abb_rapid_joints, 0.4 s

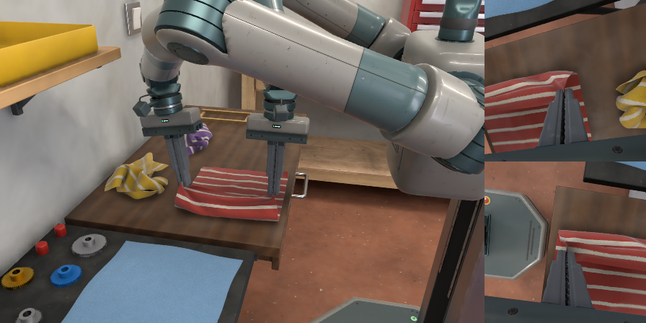R joints 120 2 -113 123 -77 51 23, 383 87 879, 0 11 -99, 100 0 0, 2. L joints 115 15 -126 90 123 -73 143, 594 93 879, -18 8 -98, 98 -8 -18, 2. Torso joints 595. Base. Camera 297 859 1333, 18 -88 -45, -98 -20 1
T_ROB_R: MoveAbsJ [119.9,1.8,-112.9,123.5,-77.0,51.2,22.8], vmax, fine, tool0;
T_ROB_R: g_MoveTo 1.8;
T_ROB_L: MoveAbsJ [114.9,15.4,-125.6,90.3,123.5,-73.0,143.1], vmax, fine, tool0;
T_ROB_L: g_MoveTo 1.9;
Set_torso [594.7];
Set_base [0.0,0.0,0.0];

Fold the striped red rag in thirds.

T_ROB_R: MoveAbsJ [117.7,8.9,-116.6,131.0,-88.9,45.1,28.0], vmax, fine, tool0;
T_ROB_R: g_MoveTo 0.9;
T_ROB_L: MoveAbsJ [113.0,9.3,-126.0,86.8,122.9,-74.3,146.1], vmax, fine, tool0;
T_ROB_L: g_MoveTo 0.0;
Set_base [0.0,0.3,0.0];
